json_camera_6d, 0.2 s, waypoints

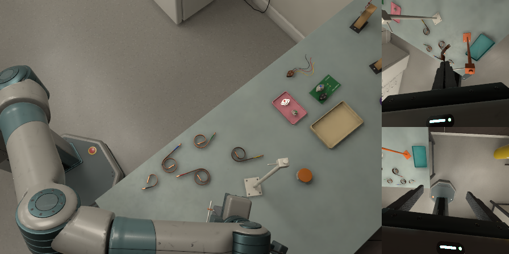R -376 344 604, 0 31 95, -84 52 -18, 128. L 68 209 819, -11 2 99, -21 98 -5, 2. Camera 1303, 0 -32 -95
{"right": {"position": [-0.376, 0.344, 0.604], "rotation": [0.549, 0.794, -0.261, -0.836, 0.520, -0.175], "gripper": 0.128}, "left": {"position": [0.068, 0.209, 0.819], "rotation": [0.971, 0.214, 0.106, -0.210, 0.977, -0.046], "gripper": 0.002}}

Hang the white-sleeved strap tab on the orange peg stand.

{"right": {"position": [-0.376, 0.343, 0.604], "rotation": [0.549, 0.794, -0.262, -0.836, 0.520, -0.175], "gripper": 0.128}, "left": {"position": [0.066, 0.215, 0.819], "rotation": [0.971, 0.215, 0.106, -0.211, 0.976, -0.047], "gripper": 0.000}}
